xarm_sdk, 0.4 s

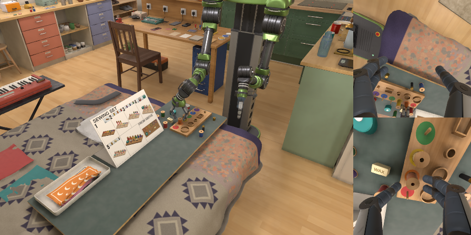R 641 -123 70, 0 6 -100, -34 94 6, 44, tips 0 -32 146, 12 30 146, -12 30 146. L 517 231 177, 1 0 -100, 94 34 1, 100, tips 0 59 146, 12 -58 146, -12 -58 146. Base. Camera 1828 671 1042, -68 -47 -56, -56 83 -1
right.set_servo_cartesian([641.1, -122.7, 70.5, 176.5, 1.1, -160.2])
right.set_gripper_position(297)
right.move_thumb(0.0, -31.5, 145.7)
right.move_index(11.5, 29.8, 146.4)
right.move_middle(-11.5, 29.6, 146.4)
left.set_servo_cartesian([517.3, 230.5, 177.2, 179.6, 0.3, 109.8])
left.set_gripper_position(672)
left.move_thumb(0.0, 58.8, 145.7)
left.move_index(11.5, -58.0, 146.4)
left.move_middle(-11.5, -58.1, 146.4)
base.move(0.0, 0.0, 0.0)

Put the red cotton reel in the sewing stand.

right.set_servo_cartesian([640.5, -122.1, 93.5, 176.5, 1.0, -160.2])
right.set_gripper_position(296)
right.move_thumb(0.0, -30.9, 145.3)
right.move_index(11.5, 29.3, 146.4)
right.move_middle(-11.5, 29.1, 146.3)
left.set_servo_cartesian([517.4, 230.5, 177.2, 179.6, 0.3, 109.8])
left.set_gripper_position(673)
left.move_thumb(0.0, 59.1, 145.7)
left.move_index(11.5, -58.3, 147.1)
left.move_middle(-11.5, -58.3, 147.1)
